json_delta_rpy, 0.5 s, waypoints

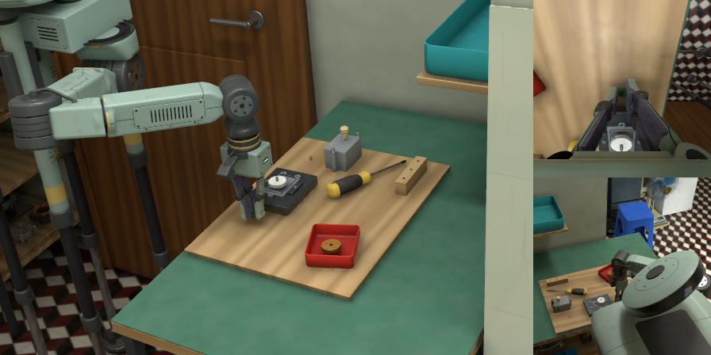R 626 -103 45, 0 0 -100, -100 1 0, 12. Base. Camera 1503 -1283 1008, -49 70 -52, 85 52 -11

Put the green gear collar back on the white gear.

{"arm": {"position": {"x": -0.1, "y": 3.9, "z": 36.2}, "grip": 0.07}, "base": {"forward": -0.1, "left": -0.2, "turn_left": 0.0}}
